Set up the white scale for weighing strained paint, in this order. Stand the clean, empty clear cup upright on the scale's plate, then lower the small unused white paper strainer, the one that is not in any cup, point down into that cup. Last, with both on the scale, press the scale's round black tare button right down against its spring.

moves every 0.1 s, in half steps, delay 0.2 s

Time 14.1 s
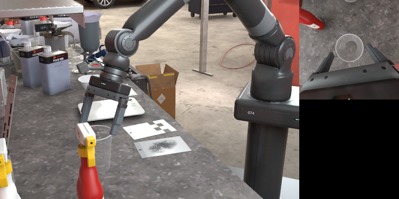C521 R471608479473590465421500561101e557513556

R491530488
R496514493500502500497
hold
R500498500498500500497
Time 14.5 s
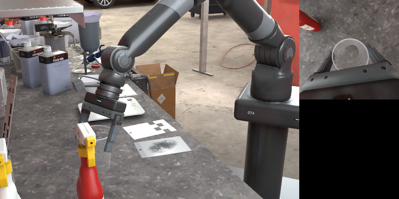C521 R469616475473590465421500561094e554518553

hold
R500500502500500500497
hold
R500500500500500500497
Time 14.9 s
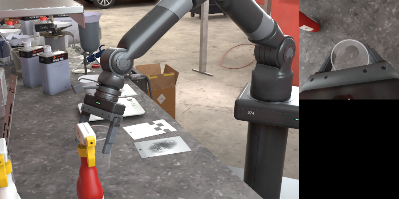C521 R469616475473590465421500561088e554518553

hold
R500498500
hold
R500496500500500500497
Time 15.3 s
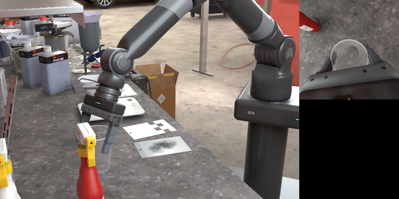C521 R469616475473590465421500561085e554518553

R500494500500500500496
R500490500500500500509
R500476502500500500497
R500460510
R498446534500502500500
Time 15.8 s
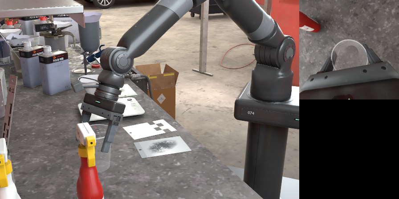C521 R468614475473590465421500561083e555517553

R495442565500506500496
R491450590500510500509
R492468603500512500497e515454559
R490484611500512500496
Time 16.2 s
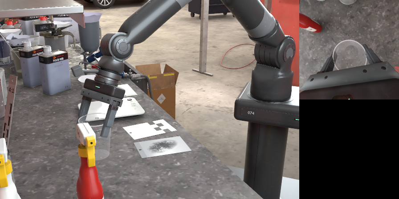C521 R468603487471589465423500564081e559508561

R490492613500512500509
R492496613502514499500
R490498613502516500509
R490500613500516500509
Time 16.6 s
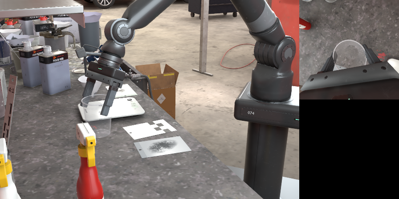C521 R466601507469589468428500570080e561500572

R490500613500516500500
R492500613500514498500e506480551
R492500613500514500509e506482551
R489502615500514500500e505486548
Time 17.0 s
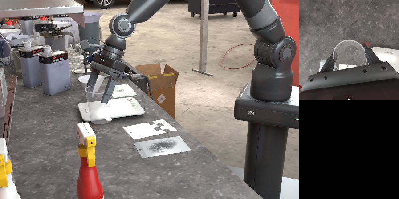C521 R463600533465589472438500578081e564496582

R492504611500514500509e504488544
R492508611502512499500
R492512605502510500500
R492518586
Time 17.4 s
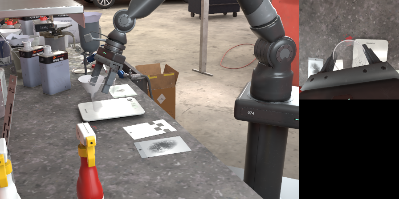C521 R462601553463589475445500583081e565493592

R495520565500502500500
R498520536
R500516518
R499510506
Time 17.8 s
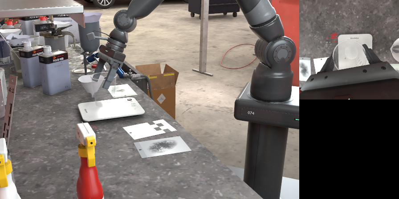C521 R460605570462589477447500585082e563493598

R499504504
hold
R500500500
hold
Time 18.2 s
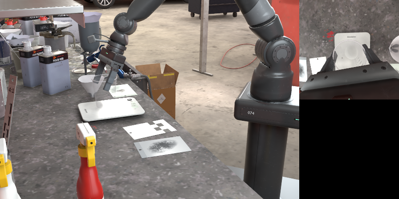C521 R460607571462589477447500585081e562494598

hold
R500506498
R500512498
R501516496500500498500
R500512498500500498528
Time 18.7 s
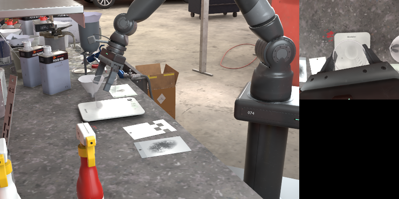C521 R460608571462589477447500585081e562494598

R500508498
hold
hold
hold
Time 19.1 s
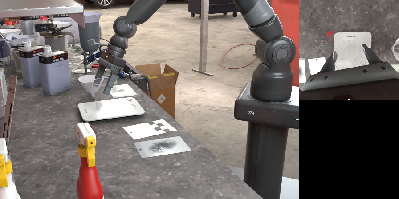C521 R460610571462590477447500585082e561495598

hold
hold
hold
hold
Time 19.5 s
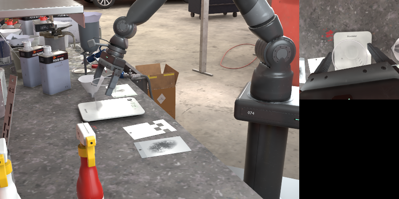C521 R460610571462590477448500585109e561495598

hold
R507480504
R516460510
R525440516507492504500
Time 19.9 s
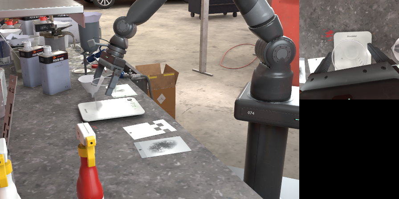C521 R461607571462590477447500585109e561494598

R527436523515482506500
R525446533521474507500
R516464545523472506482e533482516
R510480552525470506500
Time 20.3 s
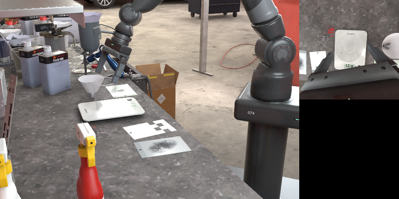C521 R466596577461590482437488577109e572488598

R506490555525470508464
R502498554525470508500
R500502553525470508460
R498504551525470508460
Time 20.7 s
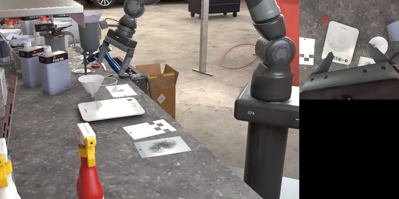C521 R467594587460591488425474561097e575487602

R500506551525470508460
R498508553525472508460
R495510554525472508462
R493514556527470508500
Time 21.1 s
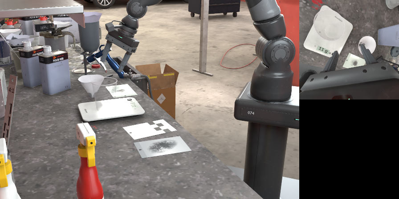C521 R466596599455589496415459535057e576486604

R492518558525470508500
R489524555521474505500
R484530550518480504500
R484528531511488505500
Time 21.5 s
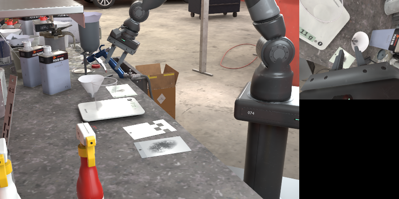C521 R465599609452588501413452512032e574487607

R488520516
R493510504
R495506503
hold
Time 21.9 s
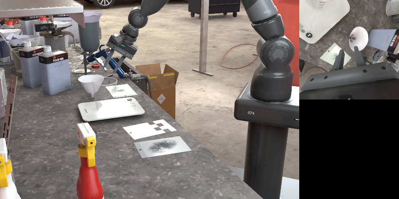C521 R462604614450586502414450505032e570489609

hold
hold
R494510501
R485524503500500498495
R479536503
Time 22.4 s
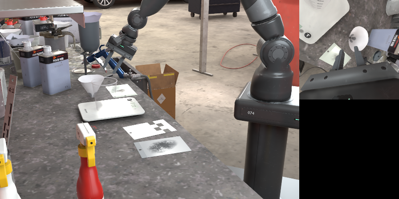C521 R462604614450586503414450505032e569490609

R476538505498500500488
R476538505
R478534505500500500484
R484528500
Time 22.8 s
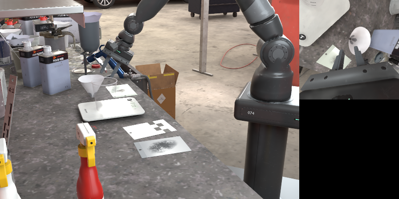C521 R457612615450587502413450505029e561494611

R487520501500500500500
R493510503
hold
hold
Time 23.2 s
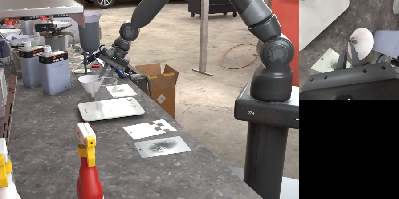C521 R454617615451587502413451505016e557497611

R500498500500500500484
hold
hold
R500500500
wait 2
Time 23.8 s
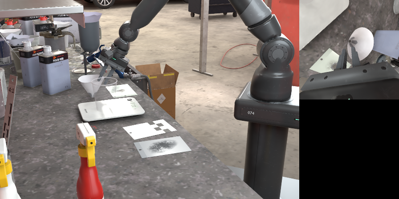C521 R454617615451587502413451505006e557497611

hold
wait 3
R500482500
R500460500e522486509
R500430500e537476509
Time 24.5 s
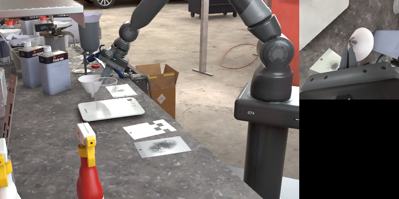C521 R454616615451587502413451505003e558497611

R500412500500498500500
R501398494500496500500
R505396489500494500500
R513400470500494500500
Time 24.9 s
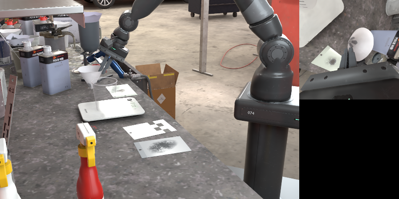C521 R454599615451587501413451504003e567491612

R524412452500494500500
R534438428500492500500
R541462413500492500500
R545484404500492502500
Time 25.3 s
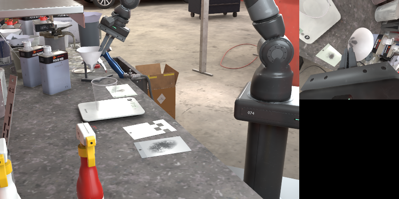C521 R458582608450587500413450501003e578485608

R545494404500492502500
R545502404500492500500
R544506410500494500500
R536512426500496500500
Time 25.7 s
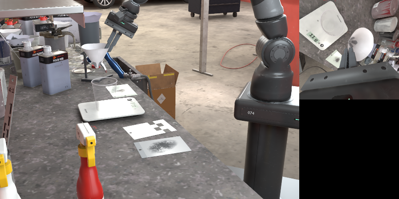C521 R467579588450586497414449496003e586482602

R525518448
R513520470
R507516487
R503512497
